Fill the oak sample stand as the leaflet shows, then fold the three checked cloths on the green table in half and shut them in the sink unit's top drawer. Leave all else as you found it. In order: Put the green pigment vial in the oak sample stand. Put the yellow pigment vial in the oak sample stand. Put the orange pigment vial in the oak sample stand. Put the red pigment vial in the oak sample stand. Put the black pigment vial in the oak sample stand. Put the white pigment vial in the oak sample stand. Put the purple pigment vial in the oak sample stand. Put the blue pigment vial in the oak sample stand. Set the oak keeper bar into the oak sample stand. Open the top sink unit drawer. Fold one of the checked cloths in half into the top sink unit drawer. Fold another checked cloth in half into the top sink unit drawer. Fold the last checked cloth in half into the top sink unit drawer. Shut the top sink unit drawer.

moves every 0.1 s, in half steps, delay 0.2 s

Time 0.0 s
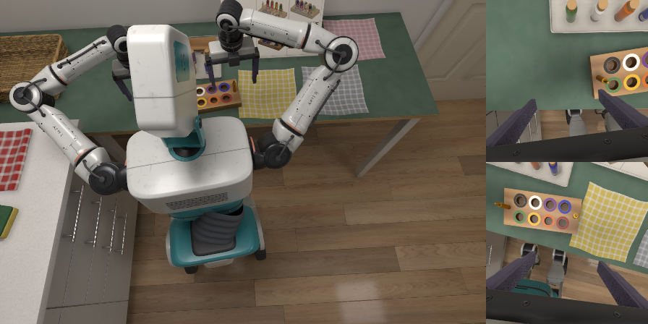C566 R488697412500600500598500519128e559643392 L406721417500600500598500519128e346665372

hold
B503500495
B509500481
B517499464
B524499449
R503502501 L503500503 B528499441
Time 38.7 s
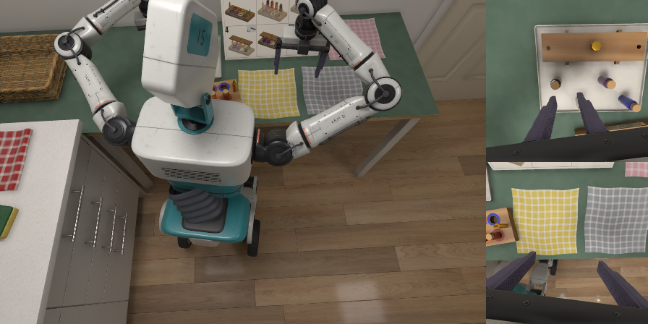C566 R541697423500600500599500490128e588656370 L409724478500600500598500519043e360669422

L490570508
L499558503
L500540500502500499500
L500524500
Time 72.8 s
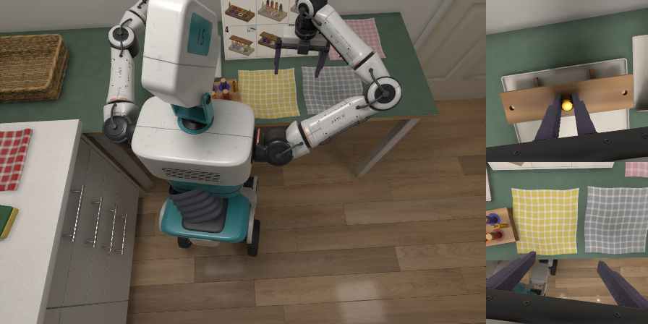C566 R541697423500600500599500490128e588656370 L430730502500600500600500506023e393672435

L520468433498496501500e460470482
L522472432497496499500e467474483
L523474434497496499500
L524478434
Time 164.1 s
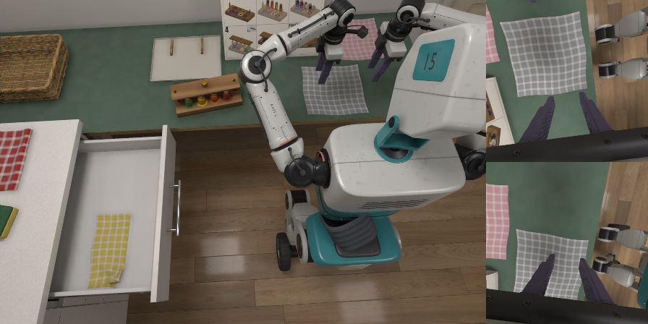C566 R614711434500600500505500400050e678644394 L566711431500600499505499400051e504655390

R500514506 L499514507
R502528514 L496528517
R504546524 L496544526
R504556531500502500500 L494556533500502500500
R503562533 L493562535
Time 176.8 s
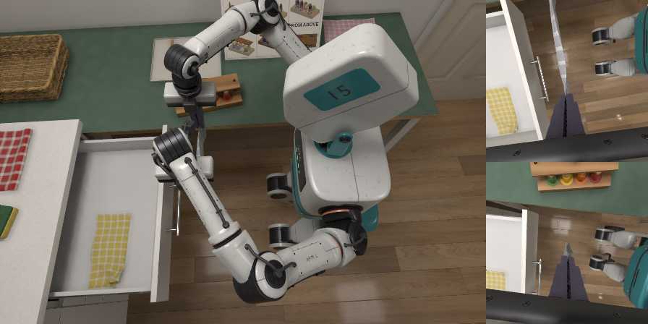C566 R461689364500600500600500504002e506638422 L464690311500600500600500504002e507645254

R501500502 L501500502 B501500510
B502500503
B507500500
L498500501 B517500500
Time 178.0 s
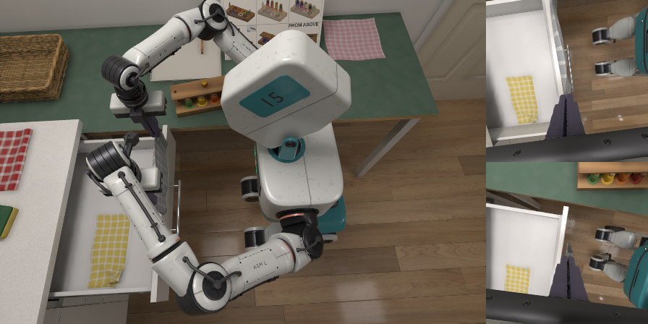C566 R422689357500600500600500508002e465638417 L426690305500600500600500508002e471645250

B560500500
B555500500
B548500500
B540500500
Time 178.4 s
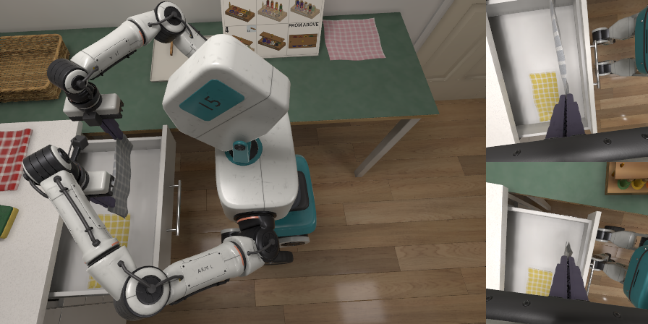C566 R395689355500600500600500508002e438638415 L399690303501600500600499508002e444645248

B531500500
B520500500
B508500500
hold
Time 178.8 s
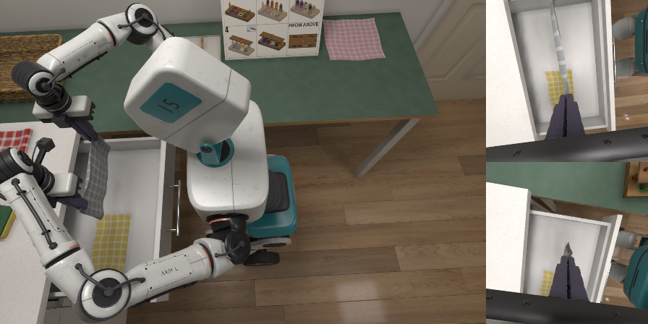C566 R380689354500600500600500508002e423638414 L384690302501600500600499508002e430645247

hold
hold
hold
hold
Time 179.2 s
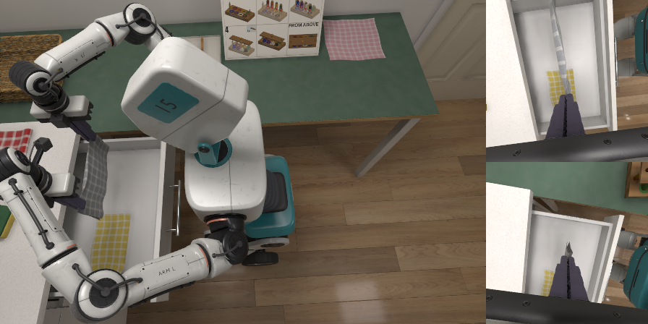C566 R381689354500600500600500508002e423638414 L385689302500600500600500508002e430645247

hold
hold
hold
hold
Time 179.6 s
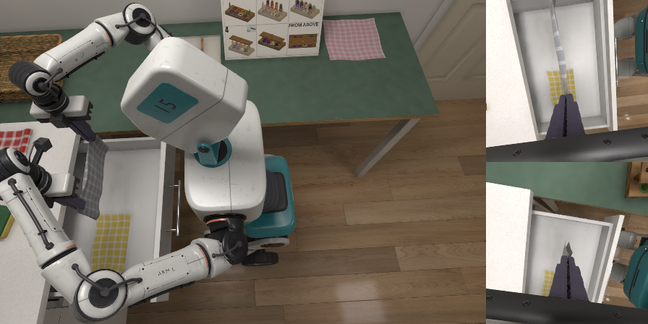C566 R381689354500600500600500508002e423638414 L385690302500600500600500508002e430645247

hold
hold
hold
hold
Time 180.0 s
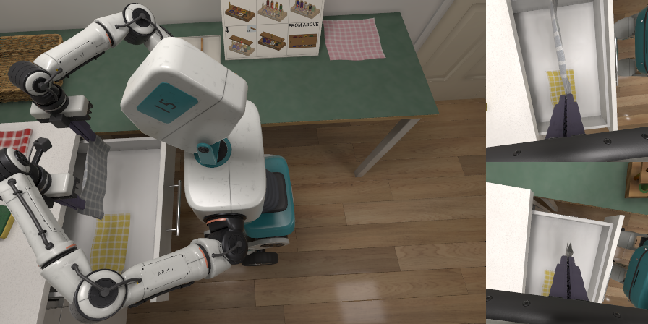C566 R381689354500600500600500508002e423638414 L385690302500600500600500508002e430645247

hold
hold
hold
hold
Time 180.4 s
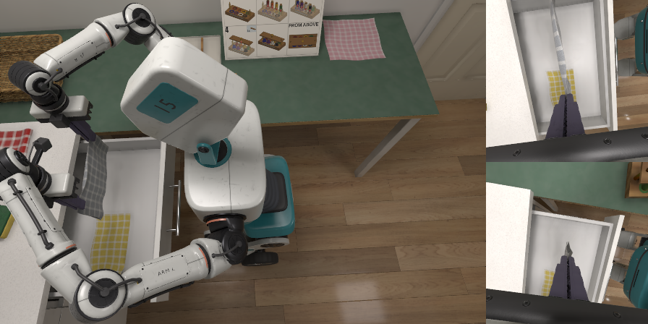C566 R381689354500600500600500508002e423638414 L385690302500600500600500508002e430645247

hold
hold
hold
hold
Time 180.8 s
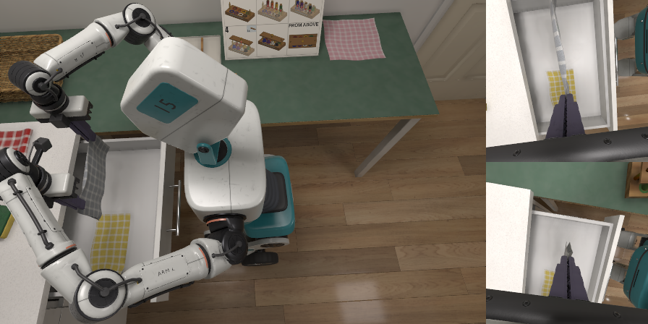C566 R381689354500600500600500508002e423638414 L385690302500600500600500508002e430645247

hold
hold
hold
hold
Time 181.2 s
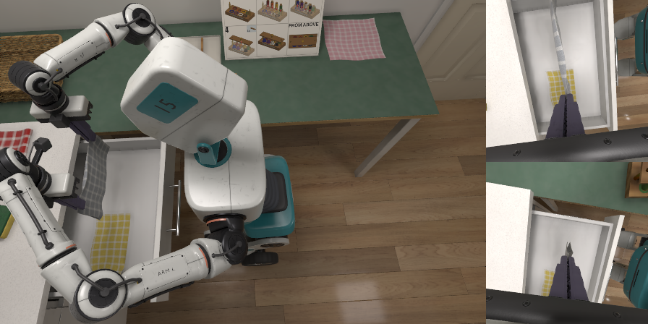C566 R381689354500600500600500508002e423638414 L385690302500600500600500508002e430645247

hold
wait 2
R494504502 L494504502
R487508505 L487508505
R477516512499500503500 L475514513499500503500
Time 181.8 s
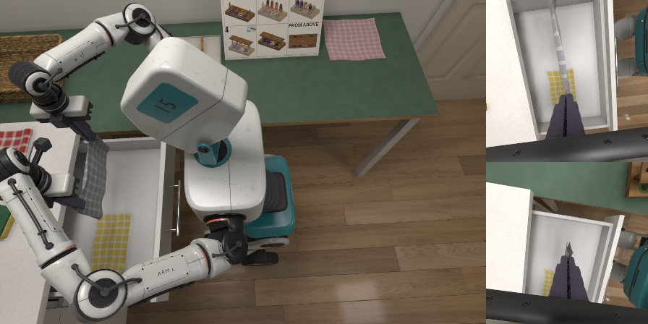C566 R381689354500600500600500508002e423638414 L384690302500600500600500508002e430645247

R466522518500500504500 L466522516500500504500
R457526522500500504500 L458528519500500504500
R453530522498500505500 L451530523499500507500
R452532524499500507500 L450530525499500507500
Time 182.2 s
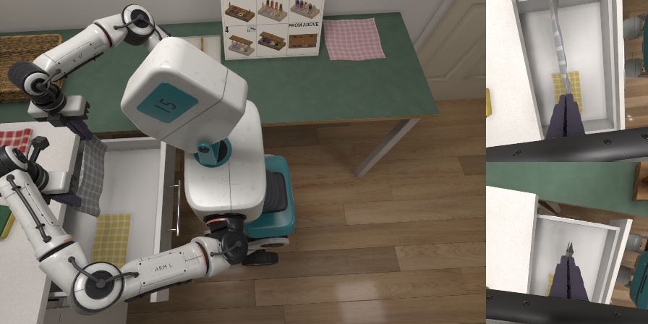C566 R373694358498600500600502508002e421641416 L377694306498600500600502507002e426647251

R452532526500500506500 L450530525499500507500
R452530524500500506500 L451532523499500507500e482512536
R451534523500500506500 L453534522500500506500e483512533
R456538520499500507500 L456538520500500506500e483518527
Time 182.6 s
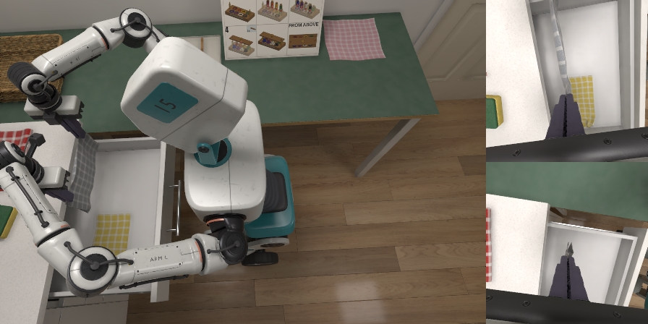C566 R362701364494600499600506507002e418646418 L366701311494600498600506507002e421651260

R462546518 L460544519e483522522
R471552514500500504500 L469552515500500504500
R478556509500500504500 L478554509498500505500
R487554505e496514510 L489554505500500504500
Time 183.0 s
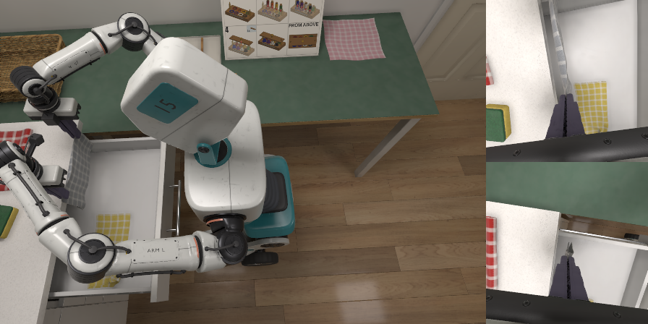C566 R354711368490600499599510507002e415651420 L357711315491600498599509507002e417656265

R494550502499500503500 L494552500
R497542499 L497542499501500502500
R497534499 L497532499
R500522500501500502500 L497522499
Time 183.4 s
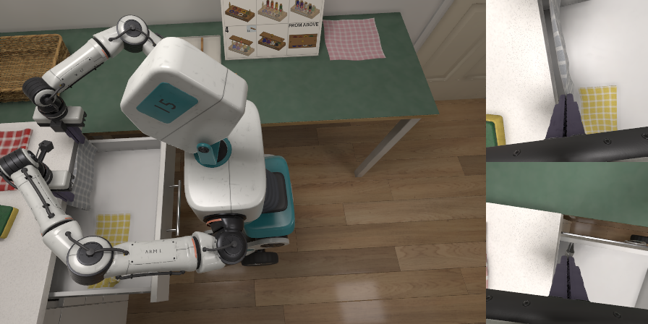C566 R352723368488599498599512507002e414654422 L356723316489599498599511507002e415660263

R500512500 L500514500
R500504500
R500502500 L500500500
hold
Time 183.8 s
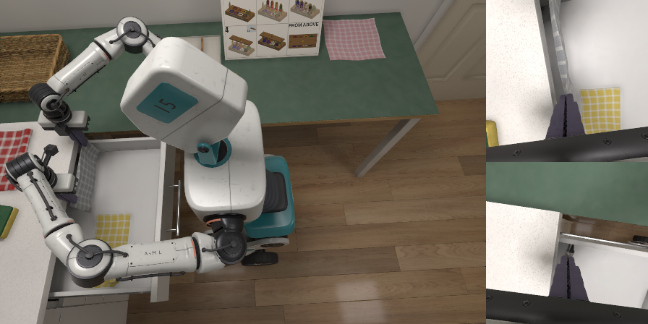C566 R352726368488599499599512507002e413655423 L355726316489599498599512507002e414662262

hold
hold
R504504500 L504506500499500503500
R512512502499500503500 L512512502500500504500
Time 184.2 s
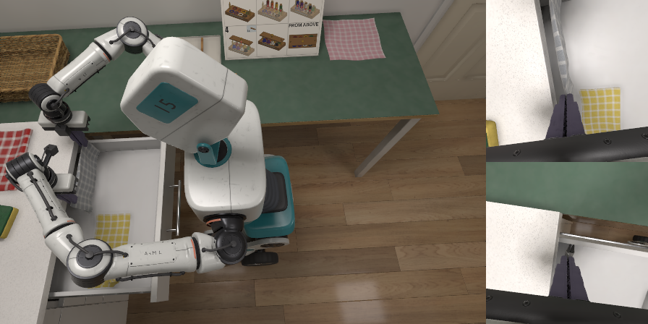C566 R352726368488599499599512507002e413655422 L355726316489599498599512507002e414662262

R516518502500500504500 L518518501500500504500e508492482
R520522502500500506500 L520522500500500504500
R522524502499500507500 L522524502500500504500
R522524502498500505500 L522526502500500506500
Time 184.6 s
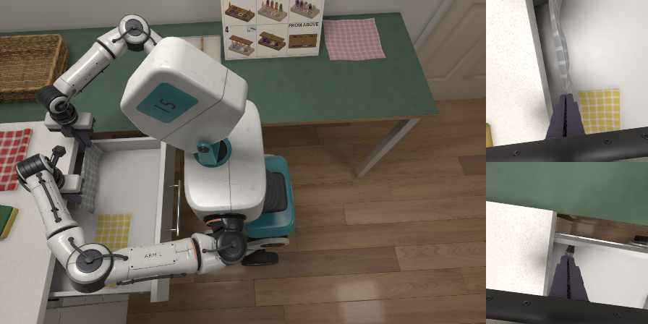C566 R355730369485599499599515507002e415655426 L359730316485599498599515507002e416661259

R522524502500500504500 L522524502500500506500
R523526503500500504500 L522524502500500504500
R525524503500500506500 L522524502500500504500
R524522501500500506500 L525524503500500504500
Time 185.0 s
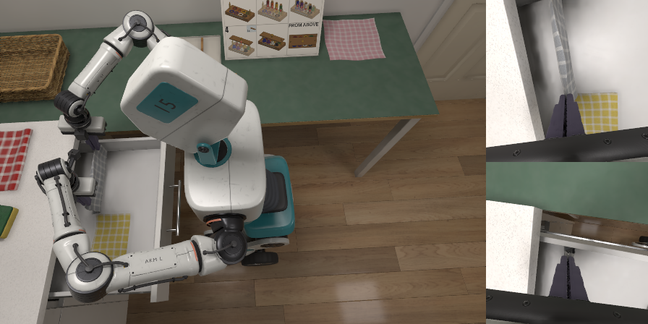C566 R360736369480598498598520507002e417656431 L364735317480598498598520507002e417661255

R524522501500500504500 L527522502500500504500
R525522503499500503500 L524522501500500504500
R528522504500500504500e511496511 L525522503500500504500e507492495
R527522502500500504500 L527522502500500504500
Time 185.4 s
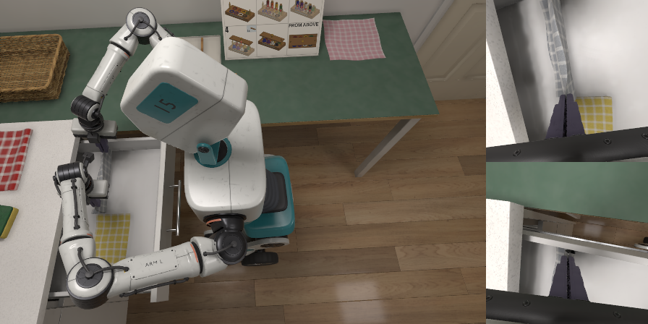C566 R366741369476597498597524507002e419656434 L369741317476597498597524506002e417662252

R527520502500500504500 L527518502500500504500
R525522503500500504500 L526520500500500504500
R527522502500500504500 L527522502500500504500
R527520502500500504500 L527522502499500503500
